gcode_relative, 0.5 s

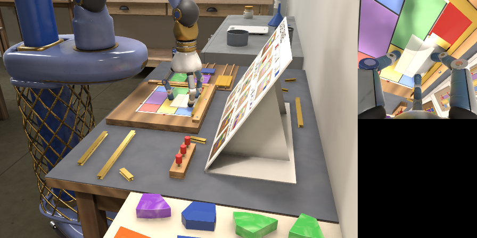R 430 -153 30, 0 0 -100, 100 0 0, 68, tips 0 -48 146, 33 21 146, -33 20 146. Base. Camera 665 -1079 435, -24 86 -45, 97 26 -2

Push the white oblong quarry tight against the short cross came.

G91 G1 X-30.0 Y-26.1 Z14.1 A0.3 B1.4 C13.2 S75.6
M100 (index) 4.5 1.1 0.6
M100 (middle) -4.5 2.5 0.6
